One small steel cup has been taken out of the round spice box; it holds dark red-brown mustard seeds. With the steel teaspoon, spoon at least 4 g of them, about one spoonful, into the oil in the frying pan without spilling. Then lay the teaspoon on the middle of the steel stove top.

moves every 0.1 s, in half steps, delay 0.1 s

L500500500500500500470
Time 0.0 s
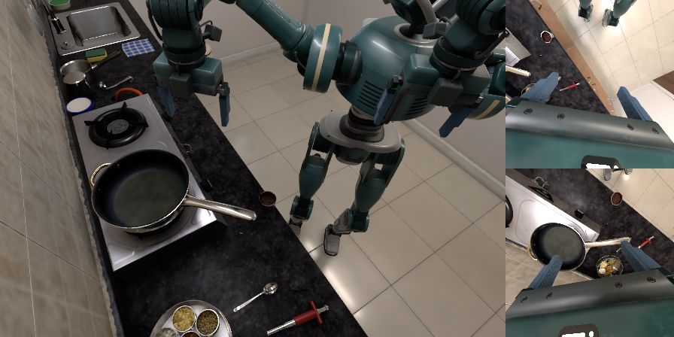C553 R477597360500600499597500476110e490557432 L581589347499600500597501476110e655547353

L497506500500502500500
L494514502498506501500
L488528504496510501500
L480544507492516503500
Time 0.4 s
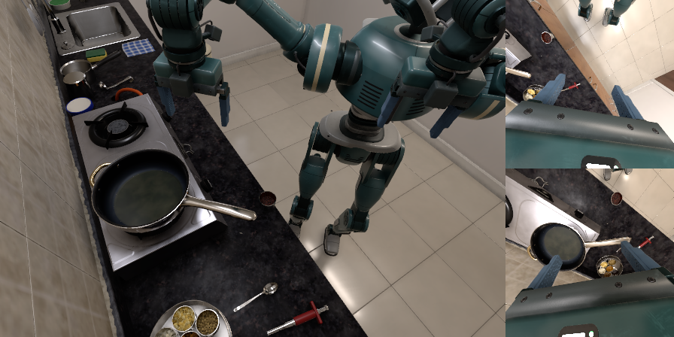C553 R477597360500600500597500476110e490557432 L580592347499600499596501472080e654548352

L470562510489524506500
L463578510486528505500e480514490
L458588514485530506500e474516489
L455592516484532509500e472520486
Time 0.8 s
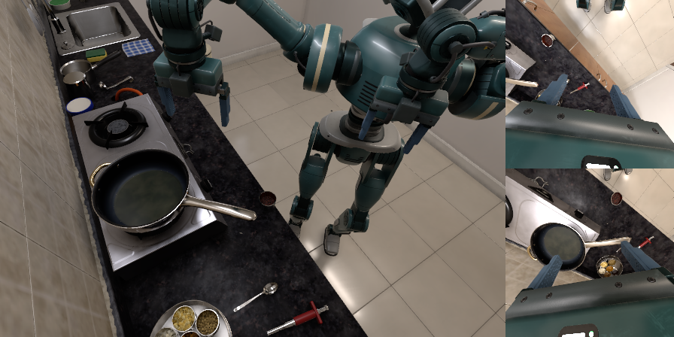C553 R477597360500600500597500476110e490557432 L572607350494599490589500454080e650551350

L453592517487532512500e470522487
L453590517485532514500e469522488
L453590520485532514500e464522489
L453588520486530515500e461524491
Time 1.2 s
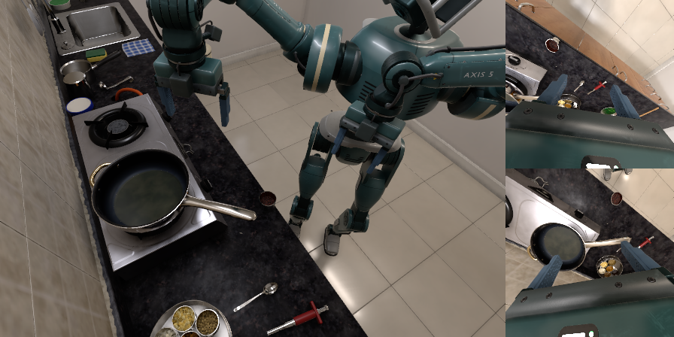C553 R477597360500600500597500476110e490556432 L562627353482597481575501434080e643556347

L453588520488528517500e459524495
L453586520487528520500
L453586520487528520500
L453582520487528520500
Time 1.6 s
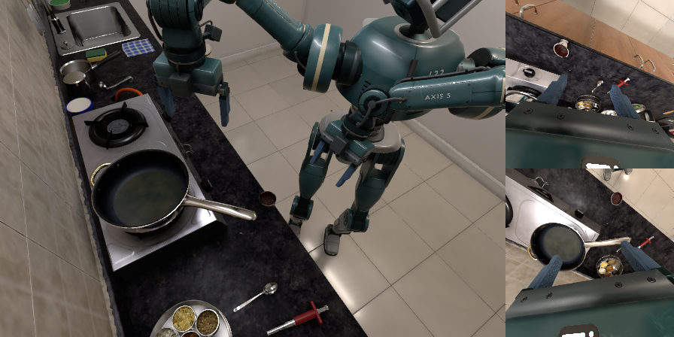C553 R477597360500600500597500476110e490557432 L552645357466591478560503420080e633562347

L453582520488526521500
L454578519490526520500
L454576519491526522500e465578476
L454572519489526523500e478600464
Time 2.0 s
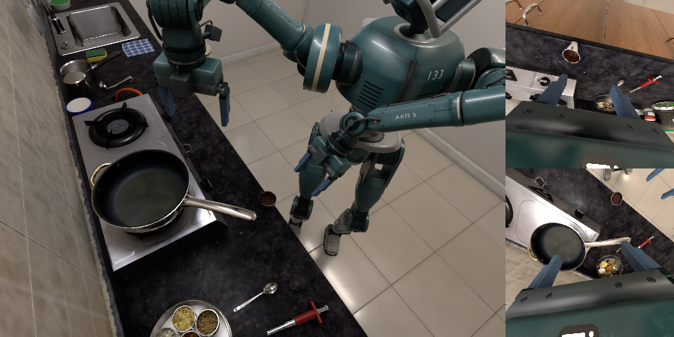C553 R477597360500600499597500476110e490557432 L542662362449583479542503410080e624573344

L454572519491526524500e487622460
L455568516491526524500e497624465
L456566515492524526500e507630472
Re502500499 L458566514492524526500e514628482
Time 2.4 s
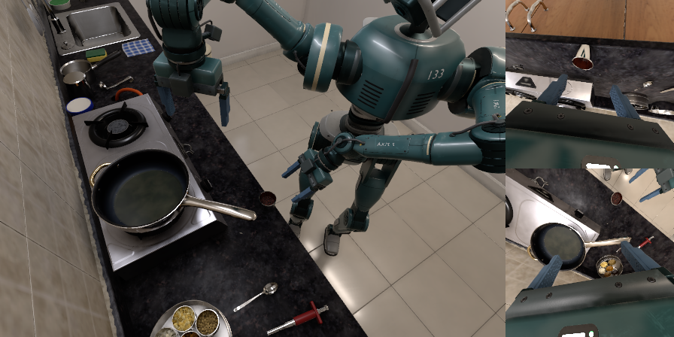C553 R477597360500600499597500476110e490556433 L532678366432572485524503403080e622599338

L460562510493524525500e511612494
L462558506494520522500
L468552504495514516500
L474544505497510512500
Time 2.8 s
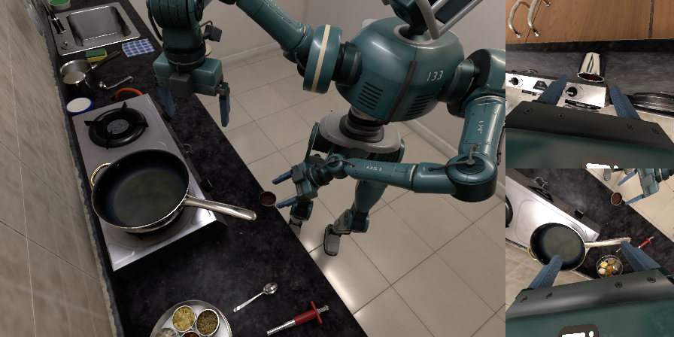C553 R477597360500600499597500476110e490557432 L525690368421560494509501400080e624620338

L481532501498506507500
L489520498
L494510499
hold
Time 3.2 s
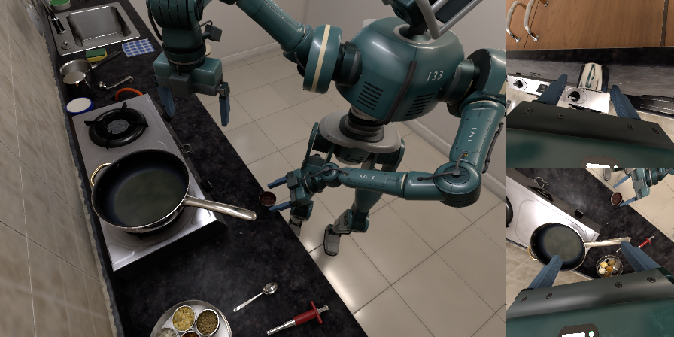C553 R477597360500600499597500476110e490557432 L522695368419558495506500400080e624627340

hold
L500500500501500502497
L496502498501500502497
L491506494
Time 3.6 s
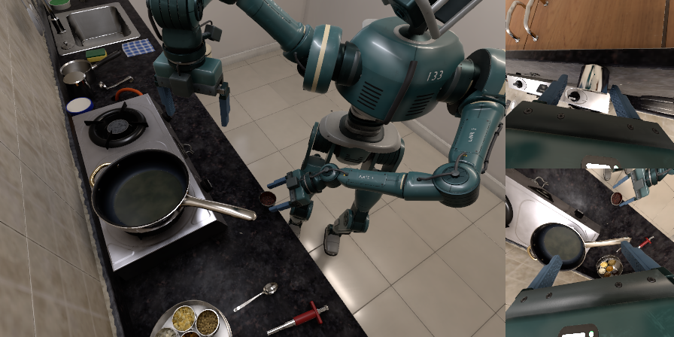C553 R477597360500600500597500476110e490557432 L522696368418557495506501400077e624627340

L484508492498500501500e499518508
L483512490e498524511
L486512491
L491508494
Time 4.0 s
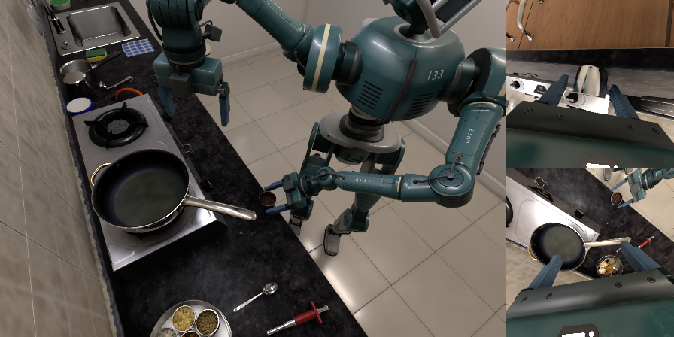C553 R477597360500600500597500476110e490556432 L518698366418557495506500400077e623631342

L495504496
L499502498500498500500
hold
L500500500500500500468
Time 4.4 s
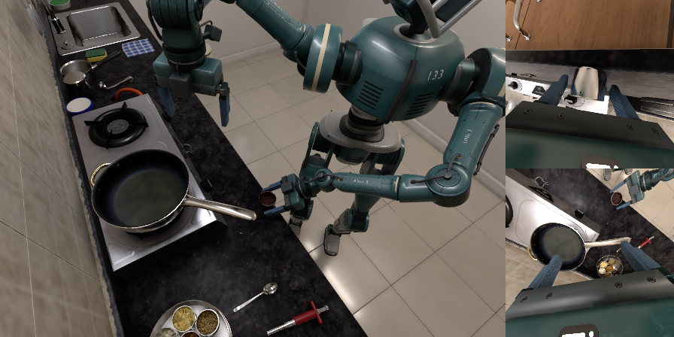C553 R477597360500600500597500476110e490556432 L518699366418557494507500400077e623631342

hold
hold
hold
hold
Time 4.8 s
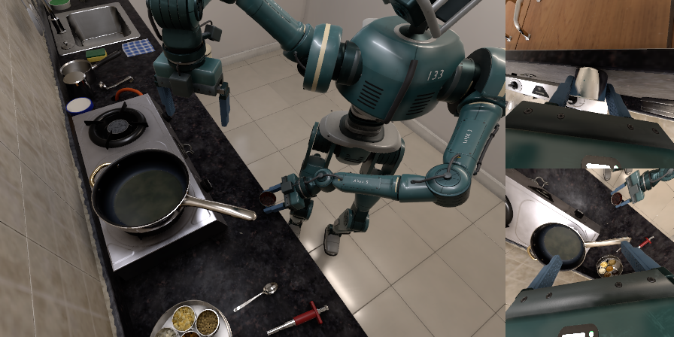C553 R477597360500600499597500476110e490556432 L518699366418557495506500400055e623631342

hold
hold
hold
R500510500497500502490 L503496500
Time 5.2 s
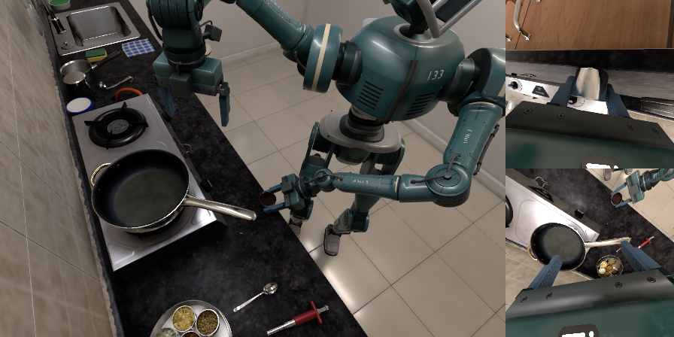C553 R477597360500600500597500476110e490556432 L518699366418557495506500400055e623631342

R501520502492500503486 L507492500
R504538502488500507500 L516484498500498500500
R504556502481500511494 L528480497
R507576502474502515500 L544474492500496500500
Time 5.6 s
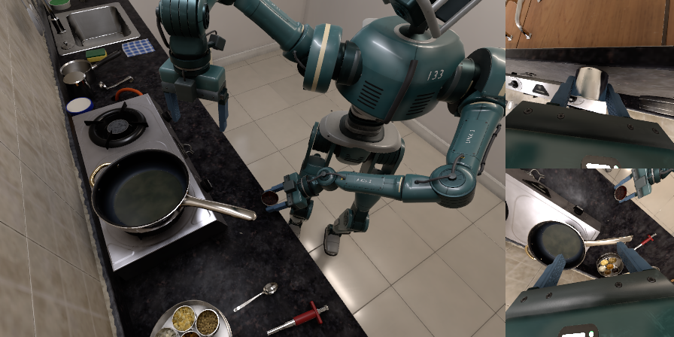C553 R478605360494599491597503475092e487561439 L521696365418557494507500400055e626629340

R510590503469502515496 L557470483500492500500
R516600501466502515500 L571470478501488502500e561482468
R519602499466502515496 L580472473501486502500e569484469
R525602494468502514500e485574546 L586474468500486500500
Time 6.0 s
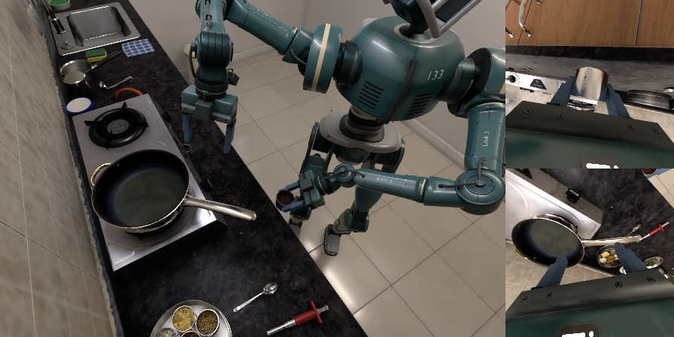C553 R480625360483593468596508472084e480580452 L536689361419557488515500401055e638626333

R530602490468504514496 L587474466500484500500
R533600491470506513500 L587474463500484500500
R537600490472506509496 L587474460500482500500e584484485
R541598485473506507500 L584476455500480500500e582478489
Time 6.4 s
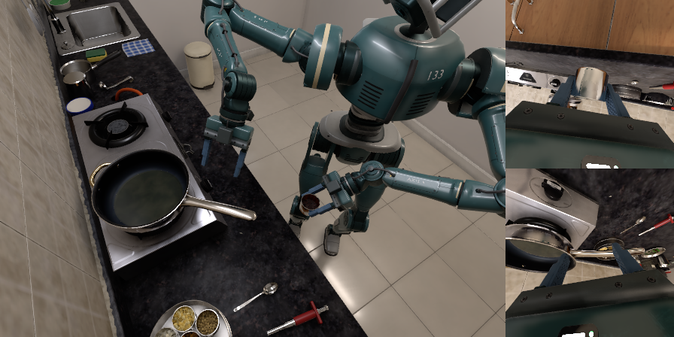C553 R487646358474582449594509467076e479586456 L554684353421557478527500404055e656623329

R545594479474506505496 L581476452500480500500
R551588472475508503500 L581476448499480498500
R555582464477510502496 L581476445500478500500e581474505
R559574456480514500500 L578476444500478500500e579470509
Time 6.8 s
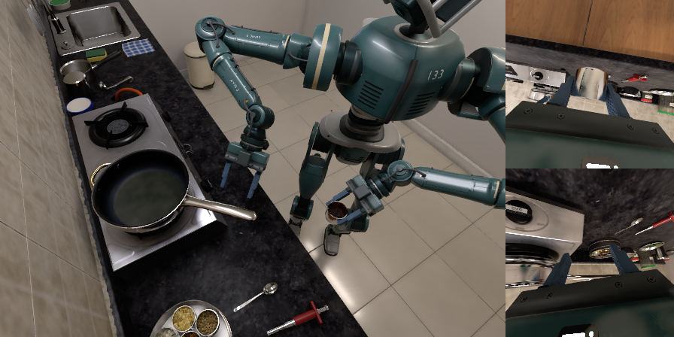C553 R498666352469571437592504460068e474608447 L572678343425557466541500409055e674618329

R561570452484514495496 L574478448502478499500
R566564444488516491500 L565480454502482499500
R565558437493518490496e551638425 L551484462500486500500
R565550430499520488500 L535490474500490500500
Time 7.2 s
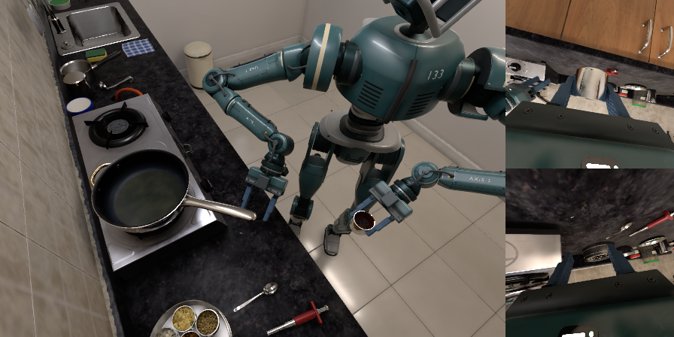C553 R511680341465567435586496449060e481641433 L586674333430557457553501415055e689613332

R561542428504522485496 L521494485500494500500
R552536426509522481500 L510498493
R547530425513522480496
R535526427516524481500 L500500500
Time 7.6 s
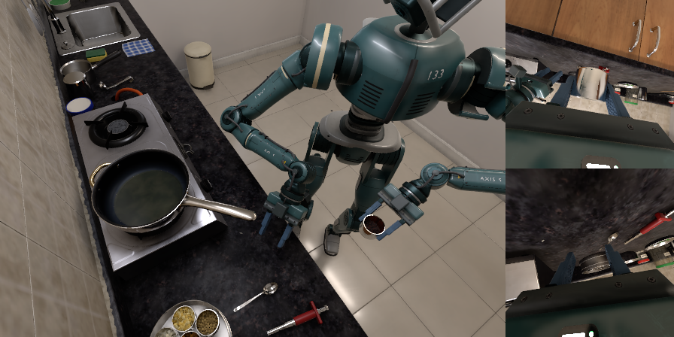C553 R522688325463575445576489436052e496657414 L589673331431557455555501417055e692613333

R522522429519524481500
R508518434521524482500
R499518438522522483500
R490518443524520485500e540480426
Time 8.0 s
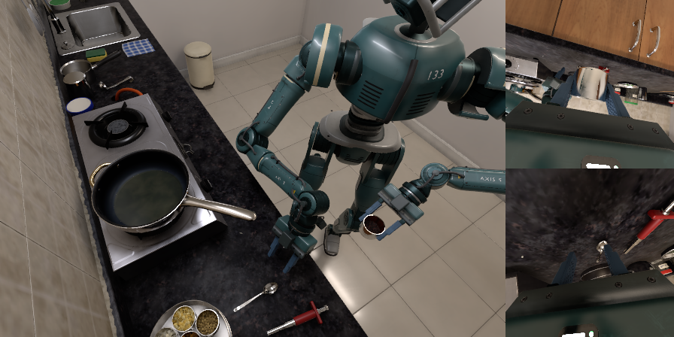C553 R525692311466586463561491422052e509659396 L589673331431557455555501417055e692613333

R481518447524518485500
R478514457520514487500
R481514467517508490500
R485510479511504492500
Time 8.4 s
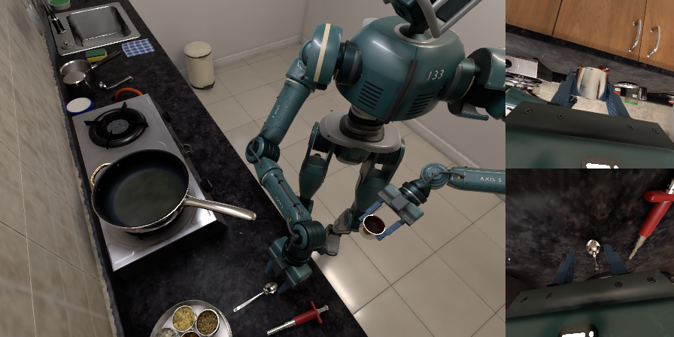C553 R521696301471594481553499415052e516654383 L589673331431557455555501417055e692613333

R488506487506502495500 L500500500500498500500
hold
hold
R500500500500500500500
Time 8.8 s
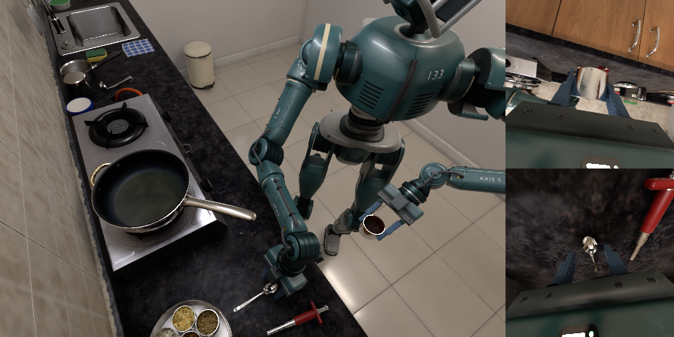C553 R520696300473595484552500415052e517652381 L589673331432557454556501417055e691613333

hold
hold
R500500500500500500494
R499504498500502500500
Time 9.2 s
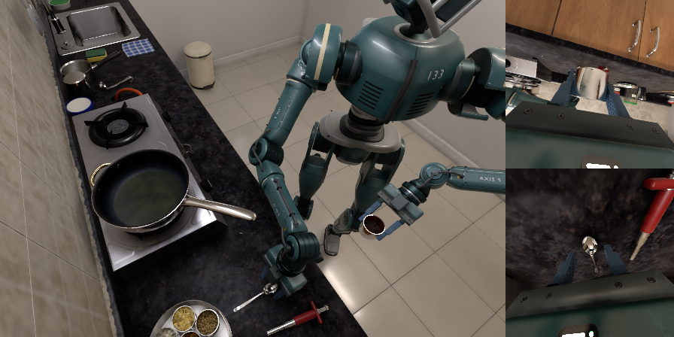C553 R520696300474595484552500414049e517652381 L589673331432557454556501417055e691613333

R498508497500504500500
R498510497500504500500
R499512498500504500500
R499512498500504500500
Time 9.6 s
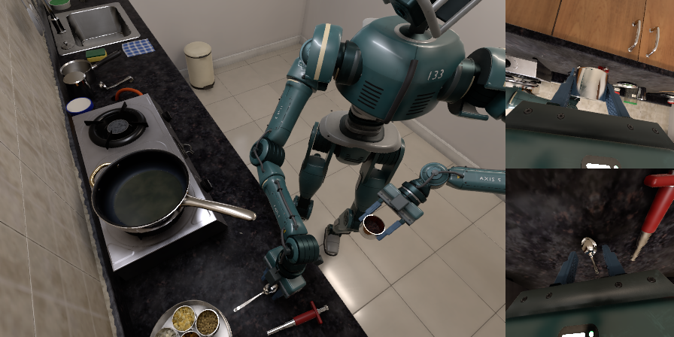C553 R519698299473595485549500413046e518652380 L589673331432557454556501417055e691613333

R499512498500504500500
R499510498
R500510500
R500512500
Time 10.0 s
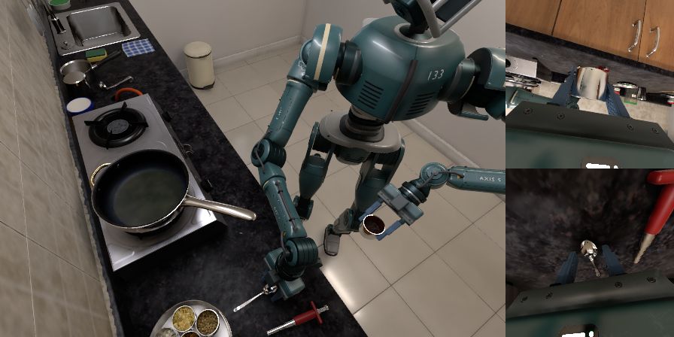C553 R519701299473595485548500412046e519653380 L589673331432557454556501417055e691613333

R500512500
R500510500
R500510500
R500512500
